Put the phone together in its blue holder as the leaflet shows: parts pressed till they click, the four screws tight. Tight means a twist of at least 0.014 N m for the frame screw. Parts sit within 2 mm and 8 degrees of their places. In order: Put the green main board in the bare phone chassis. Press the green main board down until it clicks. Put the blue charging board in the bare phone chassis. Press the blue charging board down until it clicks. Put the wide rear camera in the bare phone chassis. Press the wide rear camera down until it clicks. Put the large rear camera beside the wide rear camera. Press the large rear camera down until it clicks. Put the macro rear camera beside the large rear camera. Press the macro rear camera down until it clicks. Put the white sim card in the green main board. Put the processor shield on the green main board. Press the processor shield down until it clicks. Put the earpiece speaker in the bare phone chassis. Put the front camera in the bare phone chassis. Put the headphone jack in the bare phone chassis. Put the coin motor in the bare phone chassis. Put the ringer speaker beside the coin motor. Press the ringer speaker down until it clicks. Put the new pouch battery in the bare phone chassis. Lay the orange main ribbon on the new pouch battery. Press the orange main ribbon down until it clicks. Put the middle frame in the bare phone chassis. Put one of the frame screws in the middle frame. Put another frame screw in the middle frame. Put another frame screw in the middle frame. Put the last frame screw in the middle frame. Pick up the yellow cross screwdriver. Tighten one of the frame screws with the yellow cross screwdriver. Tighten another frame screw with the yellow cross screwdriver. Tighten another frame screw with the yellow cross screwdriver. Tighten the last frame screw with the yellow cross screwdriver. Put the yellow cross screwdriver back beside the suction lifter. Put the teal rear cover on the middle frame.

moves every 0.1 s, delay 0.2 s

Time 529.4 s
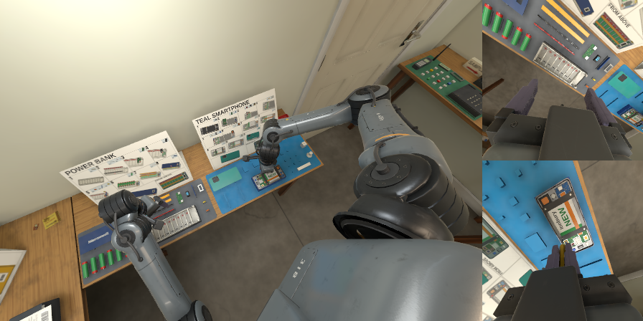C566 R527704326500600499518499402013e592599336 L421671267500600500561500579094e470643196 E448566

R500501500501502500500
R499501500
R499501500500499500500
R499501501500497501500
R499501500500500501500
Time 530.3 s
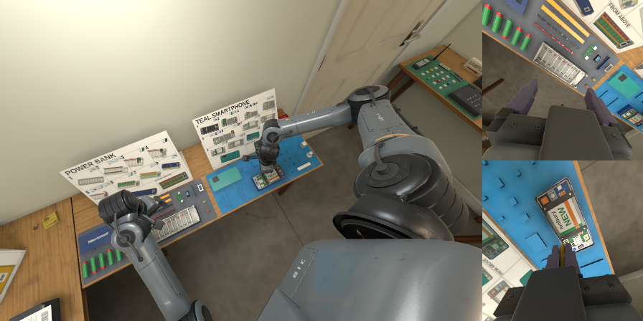C566 R527705326500600500517500402013e591599336 L421671267500600500561500579094e470643196 E448566

R500500500500503501500
R500500500500502501500
R501500500500499500500
hold
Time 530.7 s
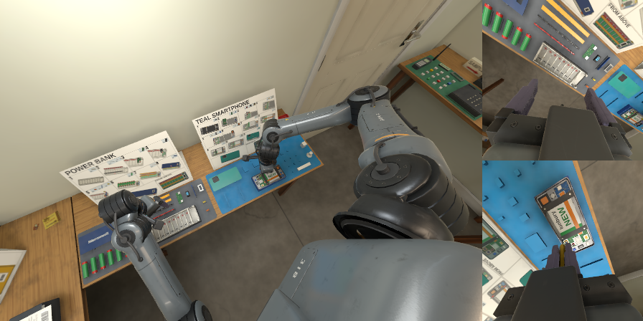C566 R527705326500600500517500401013e592599335 L421671267500600500561500579094e470643196 E448566

hold
hold
R500500500500514500500
R500500500500529500500
R500501500500542500500e500500500
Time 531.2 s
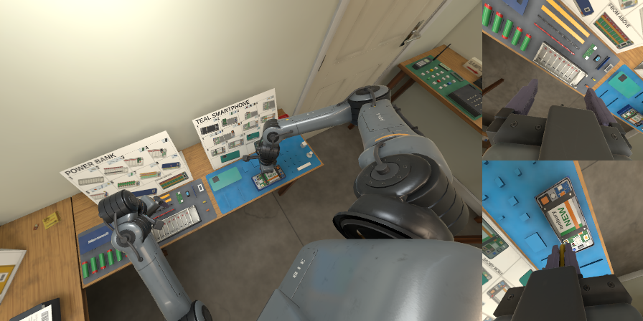C566 R527705326500600500509500400013e592599335 L421671267500600500561500579094e470643196 E448566

R500501500500551500500
R501500500500554500500
R501500500501555499500
R501500500500555499500
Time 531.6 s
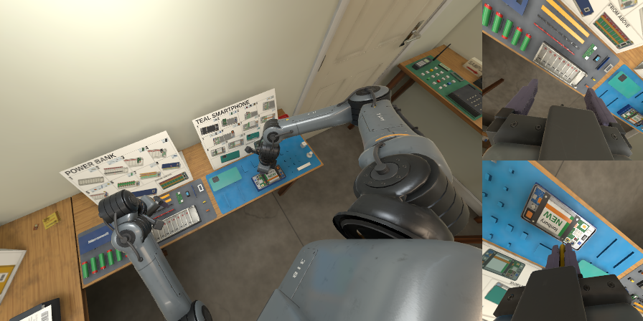C566 R527705326500600500441500419013e592600335 L421671267500600500561500579094e470643196 E448566

R500500501500555500500
R501501500500555500500
R501501500500555500500
R501501500500555500500
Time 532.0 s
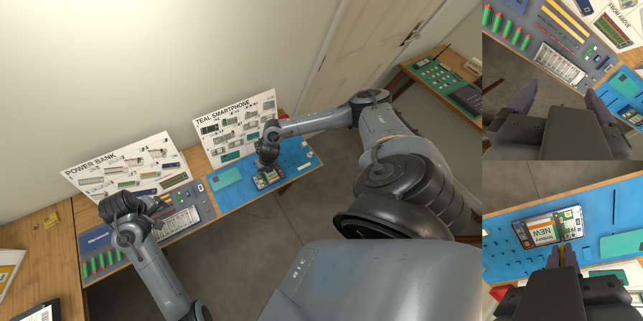C566 R527705326500600500402500479013e593602334 L421671267500600500561500579094e470643196 E448566

R500501500500555500500
R500501500500556499500
R500501500500556500500
R501501500500555500500
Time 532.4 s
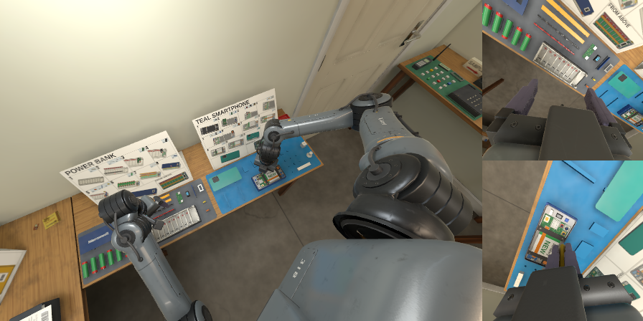C566 R528705326500600500426500568013e594604332 L421671267500600500561500579094e470643196 E448566

R500501500500555500500
R500501500500555500500
R500501500501555500500
R500501500500555500500
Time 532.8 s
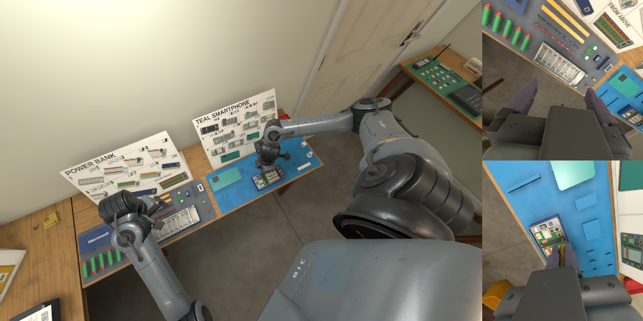C566 R528705326500600500491500600013e596606330 L421671267500600500561500579094e470643196 E448566

R500501500500555500500
R500501500500555500500
R500501500500554500500
R500501500500548500500e501504497
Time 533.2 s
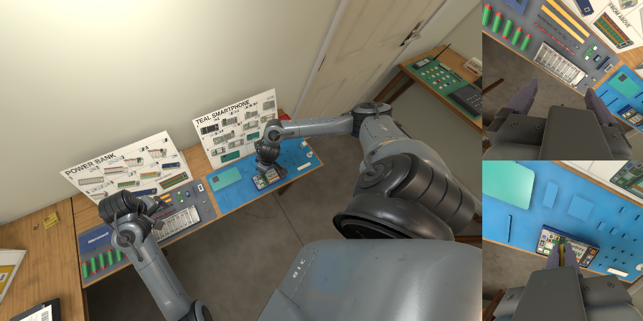C567 R528705326500600500568500573013e596609328 L421671267500600500561500579094e470643196 E448566

R500501500501539500500
R500500500501520500500
R500500500500503500500
R500498500
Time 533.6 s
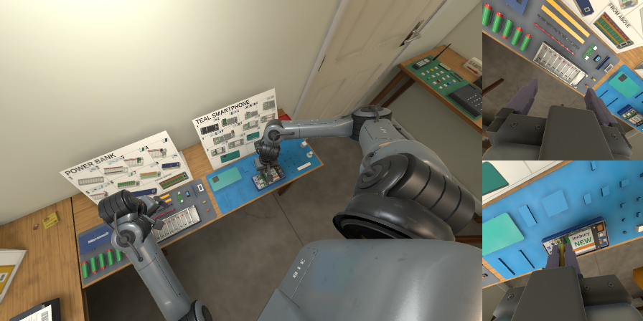C566 R527705325500600500599500516013e597610327 L421671267500600500561500579094e470643196 E448566

R500497500500496500500
R500498500500485500500
R500499500500472500500
R500500500500459500500
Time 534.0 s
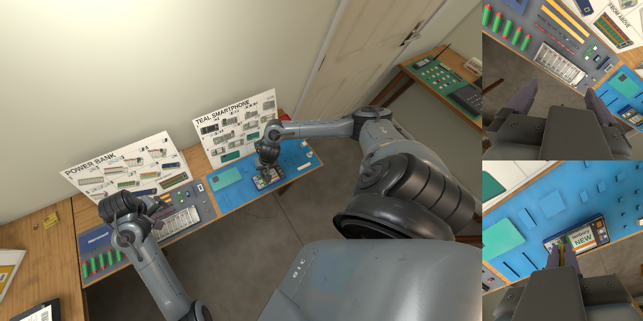C566 R528704325500600500597500522013e597610327 L421671267500600500561500579094e470643196 E448566

R500500500500450500500
R500500501500446500500
R501500501500445500500
R500500501500445500500
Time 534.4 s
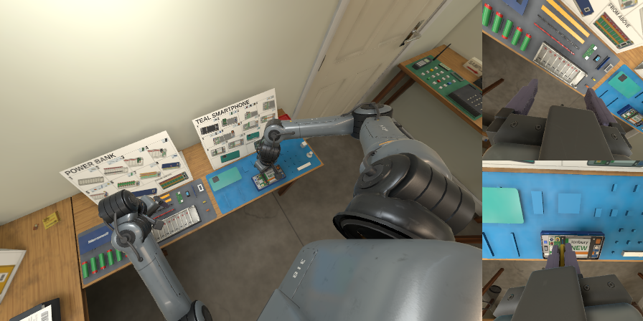C566 R528704326500600500555500584013e596607329 L421671267500600500561500579094e470643196 E448566

R500500500500445500500
R500500500500445500500
R500500500500445500500
R500500501500445500500
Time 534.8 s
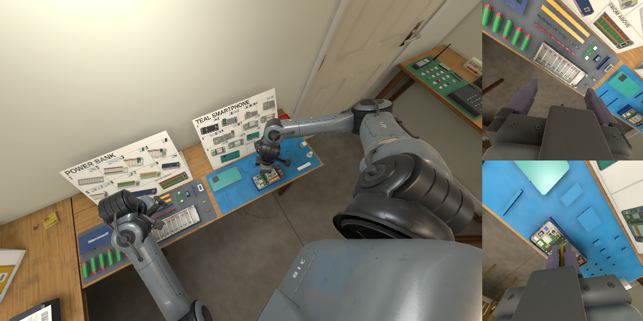C566 R528704326500600500485500599013e595605331 L421671267500600500561500579094e470643196 E448566

R500500500500445500500
R499499500500445500500
R499500500500445500500
R500500500500445500500
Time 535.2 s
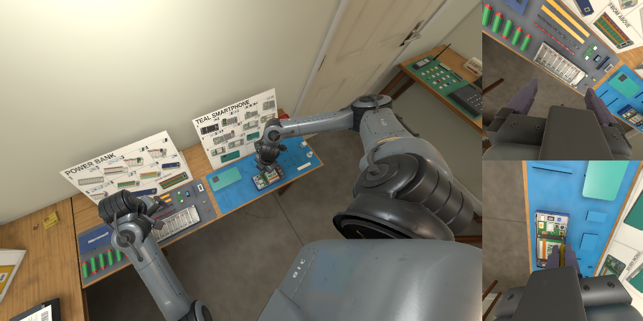C566 R528704326500600500416500554013e594603332 L421671267500600500561500579094e470643196 E448566

R500500500500445500500
R499500501500445500500
R500500500500445500500
R500499500500445500500
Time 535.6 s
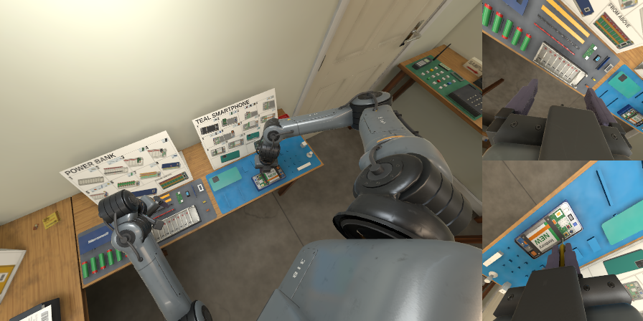C566 R527704326500600500403500474013e593602334 L421671267500600500561500579094e470643196 E448566

R500500500500445500500
R499500499500445500500
R499500499500447501500
R500500500499452500500
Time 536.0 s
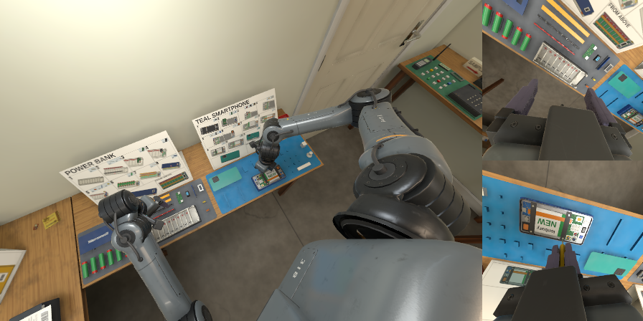C567 R527704326500600500465501406013e592600335 L421671267500600500561500579094e470643196 E448566

R501500500499461500500
R500500500500479500500
R500501500500496500500
R500502500
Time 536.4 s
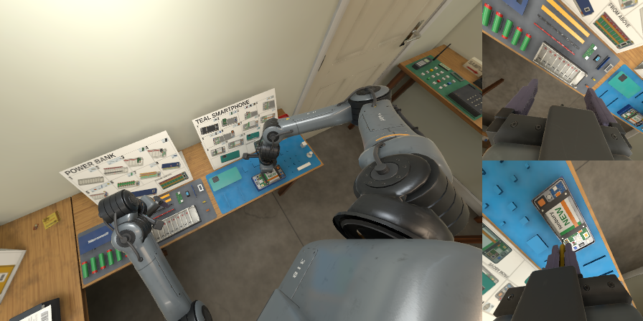C566 R527704326500600500519500402013e592599335 L421671267500600500561500579094e470643196 E448566

R500503500
hold
hold
hold
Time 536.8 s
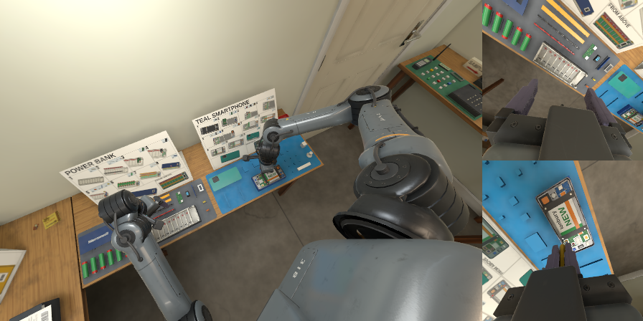C566 R527704326500600499518499402013e592599335 L421671267500600500561500579094e470643196 E448566

R500501499501502500500
hold
R500501499500499500500
R500501499499497500500
R500501498499499500500
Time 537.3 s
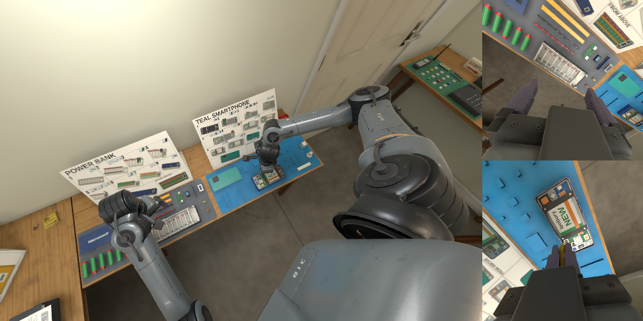C566 R527704326500600501517501401013e592599335 L421671267500600500561500579094e470643196 E448566

R500501498500503500500
R500501498500501500500
R500501499499497500500
R500501499499499500500
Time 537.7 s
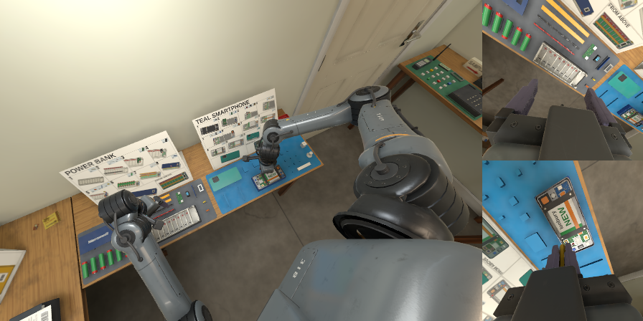C566 R527704326500600501517501401013e592599335 L421671267500600500561500579094e470643196 E448566

R500501499500503500500
R500501500500502500500
R500501500499499500500
hold
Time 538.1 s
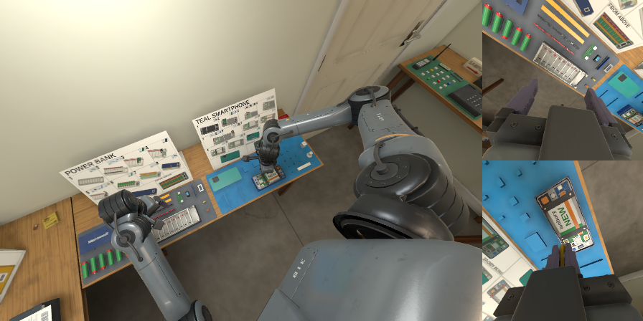C566 R527705326500600501517500401013e592600335 L421671267500600500561500579094e470643196 E448566

hold
R500500500500514500500
R500500500500530500500e500499500
R500500500500542500500
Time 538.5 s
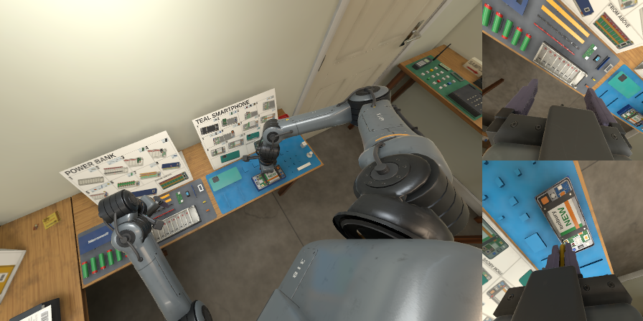C566 R527705326500600500515500401013e592600335 L421671267500600500561500579094e470643196 E448566

R500500501500550500500
R500500501500554500500
R500500501500555500500
R500500500501555500500
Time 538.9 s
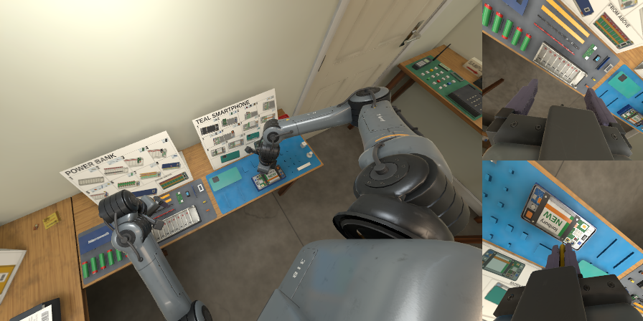C566 R527705326500600499450499413013e592600334 L421672267500600500561500579094e470643196 E448566

R500500500501555500500
R501501500500555500500
R501501500499555500500
R501501500500555500500
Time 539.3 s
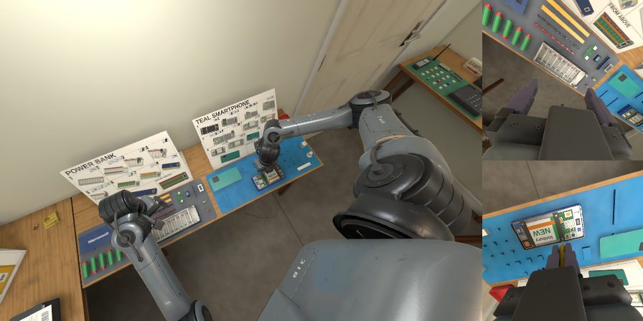C566 R527705326500600500401500490013e594602333 L421672267500600500561500579094e470643196 E448566

R500501500500555500500
R500501500500556500500
R500501500500556500500
R500501500500555500500
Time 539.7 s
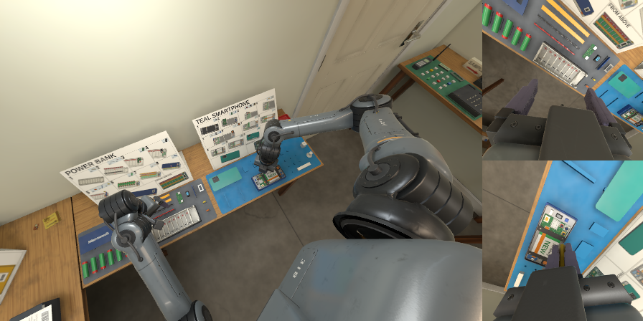C566 R528705326500600500420500559013e595604331 L421672267500600500561500579094e470643196 E448566

R500501500500555500500
R500501500500555500500
R500501500500555500500e501503498
R500501500500555500500
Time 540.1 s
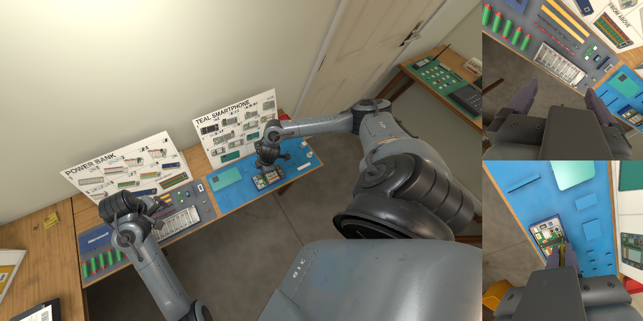C566 R528705326500600500491500600013e596607329 L421672267500600500561500579094e470643196 E448566

R500501500500556500500
R500501500500556500500
R500501500500554500500
R500501500501548500500
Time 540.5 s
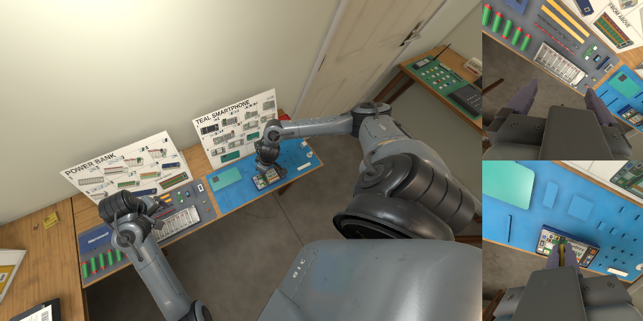C566 R528705326500600500569500573013e596609328 L421671267500600500561500579094e470643196 E448566

R500501500501539500500
hold
R500500500500503500500
R500498500
